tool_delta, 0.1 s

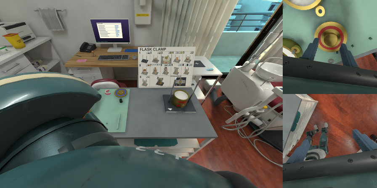R 456 66 -30, 0 100 0, 74 0 -67, 110. L -359 481 350, -1 100 0, 75 1 -66, 54. Base. Head 42 45. Camera 542, 0 71 71, 100 0 0

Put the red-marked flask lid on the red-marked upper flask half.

R500500500 L501502518 B500500500
